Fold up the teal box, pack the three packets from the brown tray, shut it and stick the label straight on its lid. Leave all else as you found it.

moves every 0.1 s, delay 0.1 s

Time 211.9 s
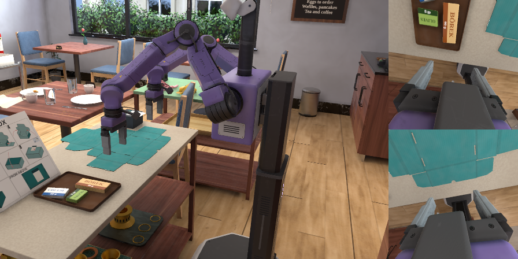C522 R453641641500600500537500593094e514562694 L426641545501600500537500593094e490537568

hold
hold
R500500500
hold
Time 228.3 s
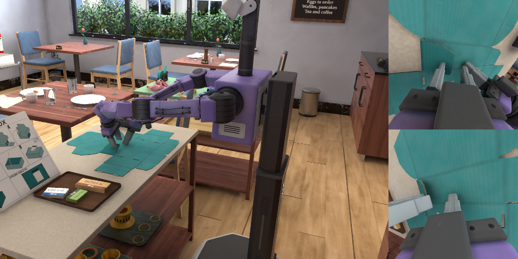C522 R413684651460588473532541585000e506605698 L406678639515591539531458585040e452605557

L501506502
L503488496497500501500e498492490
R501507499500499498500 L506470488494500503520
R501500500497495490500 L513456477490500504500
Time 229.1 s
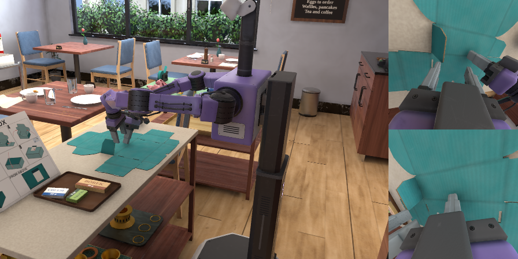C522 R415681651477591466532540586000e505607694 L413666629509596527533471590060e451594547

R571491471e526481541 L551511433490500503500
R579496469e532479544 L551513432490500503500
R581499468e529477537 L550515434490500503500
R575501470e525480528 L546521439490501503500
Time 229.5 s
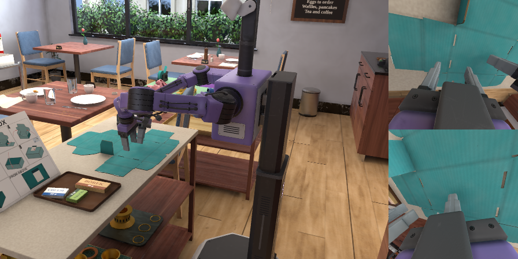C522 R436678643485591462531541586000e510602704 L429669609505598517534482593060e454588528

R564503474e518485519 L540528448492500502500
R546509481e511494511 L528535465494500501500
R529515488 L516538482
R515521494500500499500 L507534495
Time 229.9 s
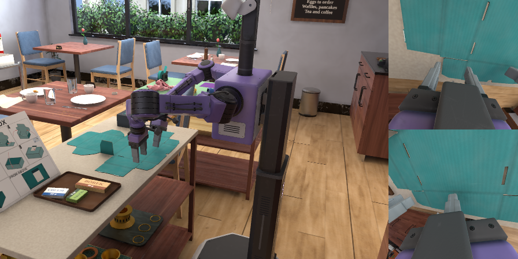C522 R455680636485591462531541586000e517596712 L442677594502600509534490594060e459587516

R507522498 L502527501
R503517499 L501517501
hold
hold
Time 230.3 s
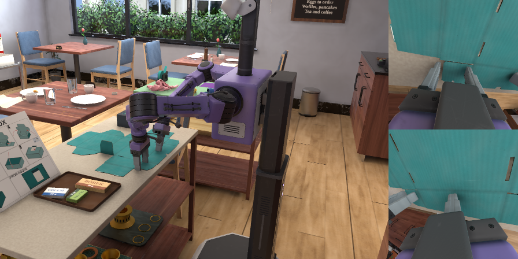C522 R457684635485591462531541586000e517598712 L443685594502600508534492594060e457590518

hold
L503502505
L506501509
L506500509501501499500e498503506
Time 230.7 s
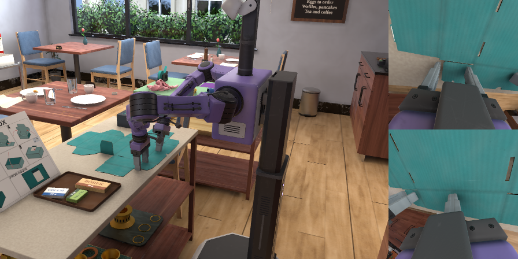C522 R457684635485591462531541586000e517598712 L443685594502600507534493594061e457590518

L505498508e499503502
L502492505504500498500
L502486505507500496500
L503479506512500495500
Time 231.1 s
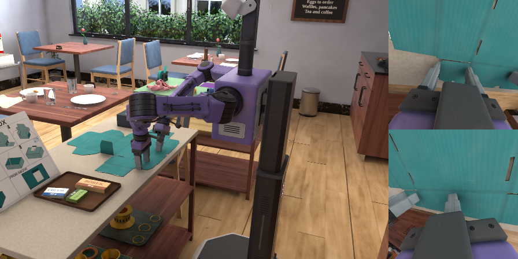C522 R457684635485591462531541586000e517598712 L444684596503600508535492593062e457590519

L503474508515500493500
L504472510518500492500
L505473513519500492500
L506476515518500492500
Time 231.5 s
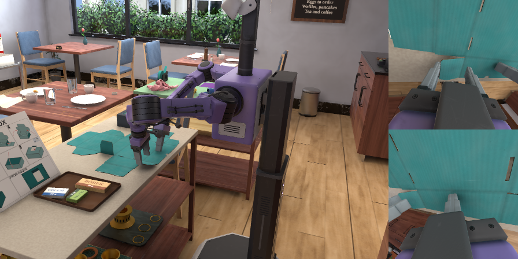C522 R457684635485591462531541586000e517598712 L444677597508597522534477591062e460590512

L507479517516500493500
L508485521513500494500e504507492
L510490525510500495490e499506501
L512496529506500497500e493504512
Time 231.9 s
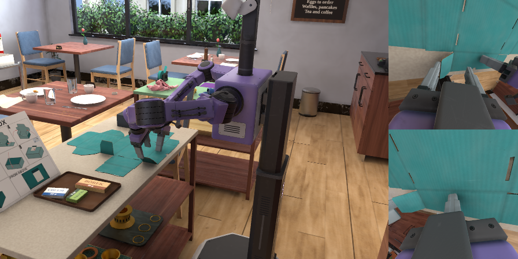C522 R457684635485591462531541586000e517598712 L446669601513592536532462586061e463591506

L514502533503500498479
L515510535
R501509500 L515519536
L514526534
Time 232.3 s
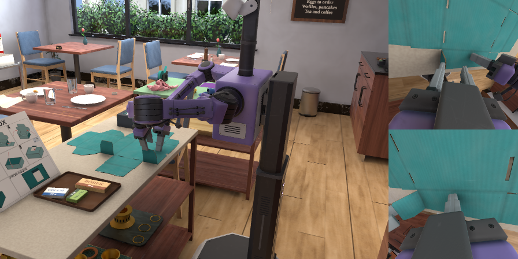C522 R457684635485591462531541586000e517598712 L449666609514592538532460586038e461590511

R501509500 L512533528
L509524527
L509523523e491511523
L507523517
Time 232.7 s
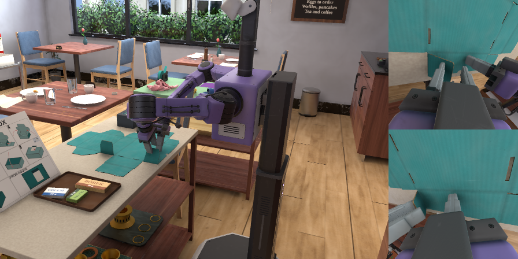C522 R457684635485591462531541586000e517598712 L452675619515591539532458585040e456592520

L504520512
L501514506
L500505503
L494487500497500501500
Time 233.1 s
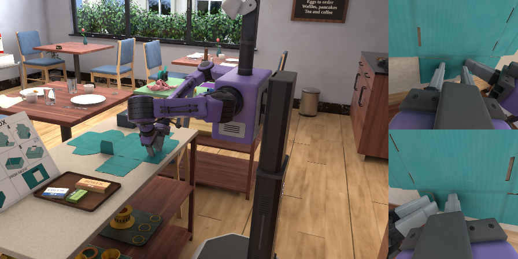C522 R457684635485591462531541586000e517598712 L454680622515591539532458585040e454595525

R501506500 L486470496494500503520
R499495501e501500501 L474456488490500504500e504472495
R494483503e502495502 L463455477488500505500e506473492
R475480511e498498498 L453469463488500505500e507484486
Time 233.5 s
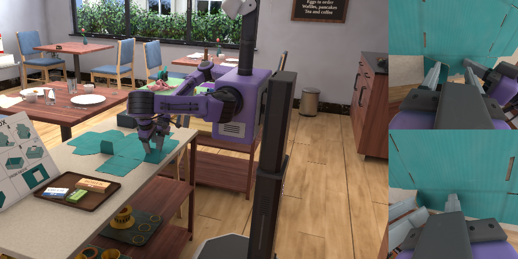C522 R458684635486591462531541586000e517598712 L449672620512593533533464588060e454590525

R454480519e491502491 L447487452488500505500e508492479
R443490523e484510484 L443503444489500504500e507500479
R443499523e482515480 L440511440490500504500e507504480
R456508517 L439514438490500504500e506506482
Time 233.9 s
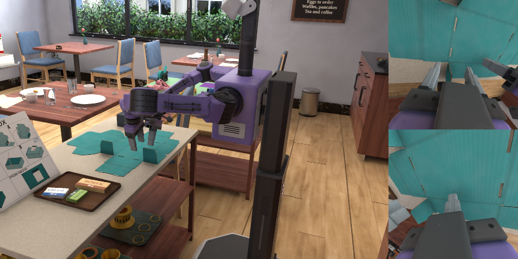C522 R445678640486591462531540586000e515598710 L434667606508597522534477591060e457586520

R472515512 L441515439490500504500e505506486
R487521506 L447521444490500504500e502510492
R494522503 L454528452492500503500
R498518501 L469534468494500503500
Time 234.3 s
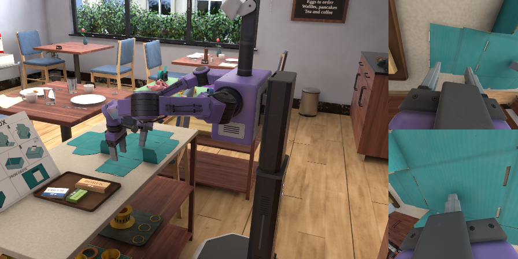C522 R435683643487591462531541586000e511603705 L417672587505599512535487593060e459588515

L482538483
L493535495
L497529500
L499518502
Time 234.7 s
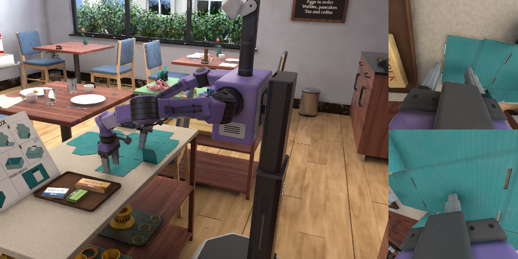C522 R435684643486591462531541586000e510605704 L412682581503600508535491593060e457592517

L499509501
hold
hold
L502502506
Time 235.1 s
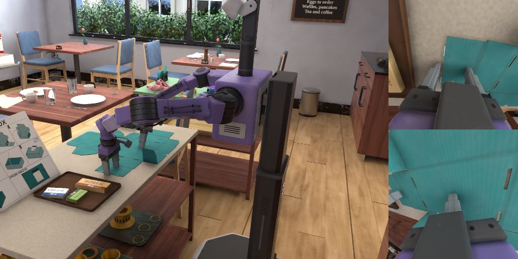C522 R435684643485591461531541586000e510605704 L412685581502600508535492593060e457594518

L504501511500499499500
L504501512
L503500510
L501494507e501500498
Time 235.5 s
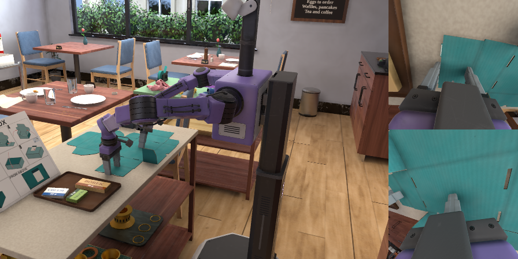C522 R435684643486591462531541586000e510605704 L413685583502600507534493594062e456593519

L502487507
L503480509
R500509501 L503477512
L504476514
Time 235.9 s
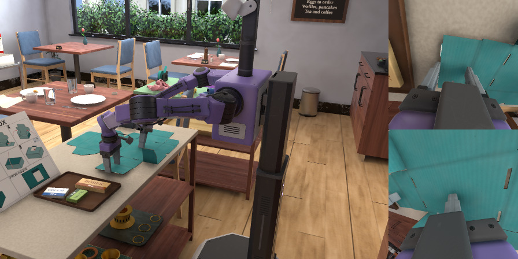C522 R435684644486591462531541586000e510605704 L413681583502600506534493594062e457592519

L505477516
L505479517
R500509500 L506483518
L506485518
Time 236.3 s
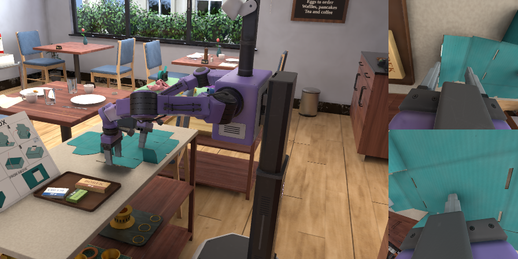C522 R435684644485591462531541586000e511605704 L414674586502600506534493594062e457589519

L505488516
L500491504
L494496489e505505485
R500509500 L489509478e505509483
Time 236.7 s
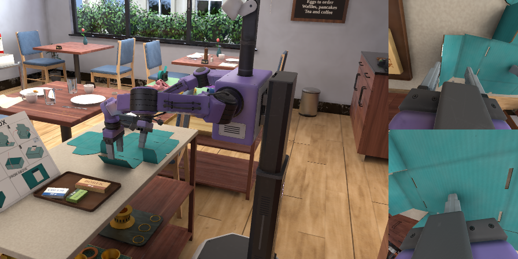C522 R435684644485591462531541586000e510605704 L415670590503600507534493594061e457586521

L487523473e504515484
L490537479
L494543489
L498536499
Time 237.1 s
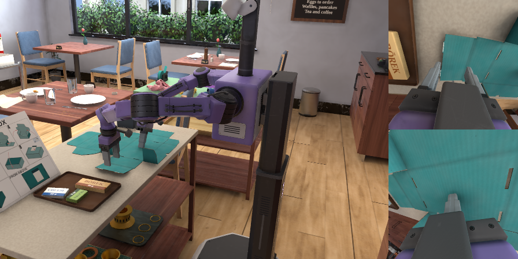C522 R435684644485591462531541586000e511605704 L412676582503600508534491594060e458590516

L501525505
L502513509
L502505509
L502494510
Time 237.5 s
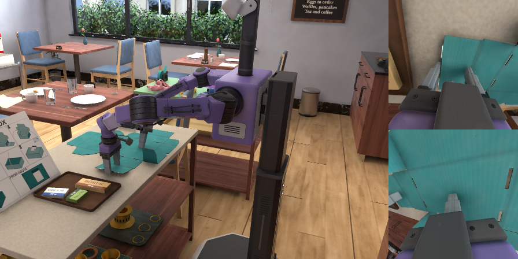C522 R435684644485591462531541586000e510605704 L413684583503600508534492594061e457593518

L503483511
L505472515e501490500
L507465519
L509462524
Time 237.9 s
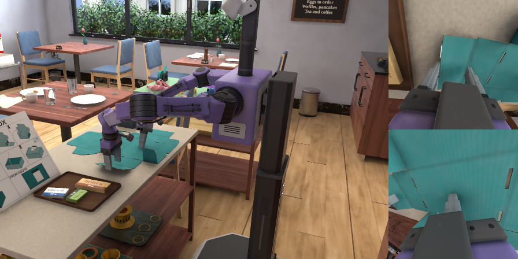C522 R435684644486591462531541586000e510605704 L414678585502600507534493594062e457591519

R500509500 L510461528
L511463531
R500509500 L512466534
L514472537e497486519
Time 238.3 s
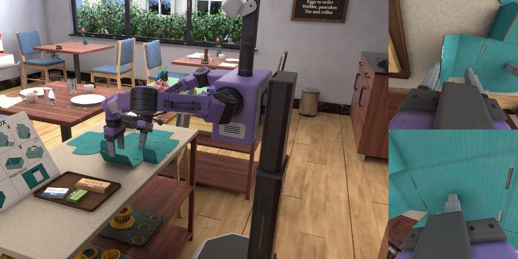C522 R435684644485591462531541586000e510605704 L416666593503600508534492594061e456586521

L516476541e496489523
L517481544
L518486546
L518491548
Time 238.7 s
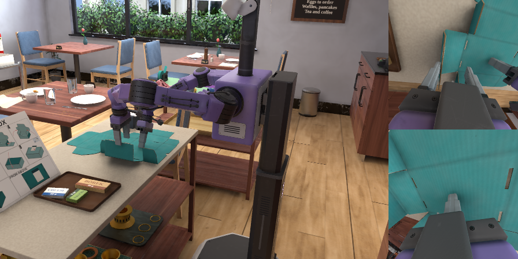C522 R435684644485591462531541586000e510605704 L421659605503600508534492594061e455582528

L518493546
L512481535e500491524
L504469525502500499460e502490513
L489475528508500497460e499501512
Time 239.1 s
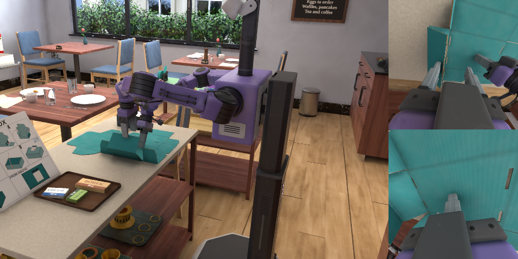C522 R435684644485591461531541586000e510605704 L426654619503600507534492594058e454578539

R500506502501500499500 L476495541514500494460e495518521
R499494513504500498500 L466521554518500492479e492537533
R498481529508500496540 L462538560520500492500e492549542
R495469550513500494540 L464552557519500493500e496556546
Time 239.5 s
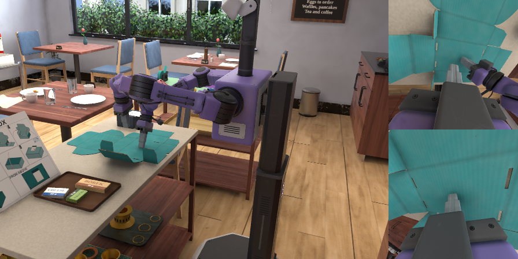C522 R435684645486592463531539586000e510604704 L419652631508597521533478592000e453581545

R492462565515500494540 L470559549517500494500e502560546
R488469577516500493540 L480563533512500497500
R484482584516500493540 L488562518
R481496585515500494532 L495555507
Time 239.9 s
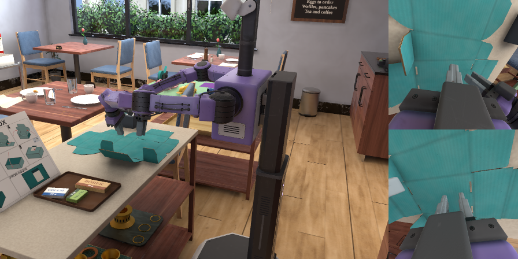C522 R431674664491597477533524591040e511597706 L410670645515592536532461586000e452599559

R481508579513500494500 L497544502
R487521556509500496500e487521482 L499533500501499501500
R492532532506500498500e490527484 L499525499
R497534512 L500517499
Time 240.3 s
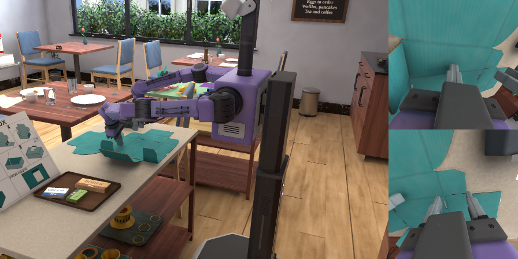C522 R425676687497599490534511593060e508598701 L409683646514591538532460586000e453607564

R498530502
R499519500
hold
R499505500
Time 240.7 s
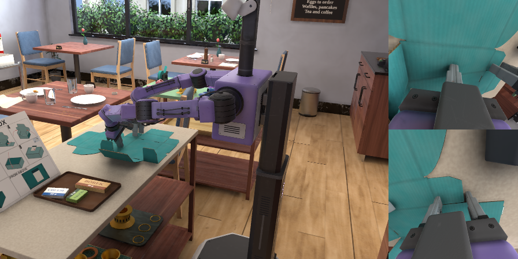C522 R425685688497600492534509594060e506605697 L409685646513591539531459586000e454609565

hold
hold
R495503496
R492502492499499500500
R492500491
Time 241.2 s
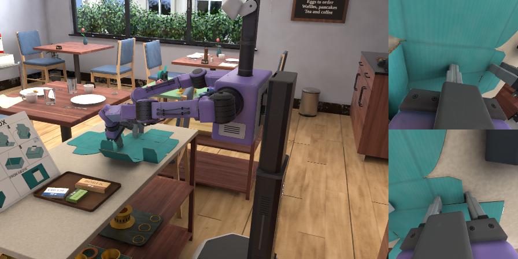C522 R425685688497600492534508594060e506605697 L409685646513591539531459586000e454609565

R493498493
R495493495497500501500
R496486495493500503500
R496480494488500505500
